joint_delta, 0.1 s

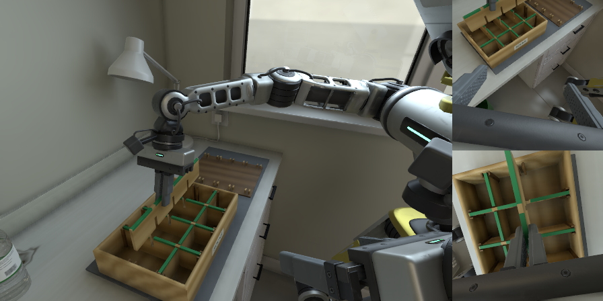R joints 96 -1 -104 37 -64 74 -38, 603 16 146, 7 27 -96, 96 -28 0, 5. L joints 9 60 27 136 -74 88 -23, 329 229 267, 38 -66 -65, -91 -39 -14, 110. Torso joints 357. Camera 449 420 492, 4 -88 -47, -100 -7 4

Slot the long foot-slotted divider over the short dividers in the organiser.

R485453502413502519470495 L500499501500500500500500
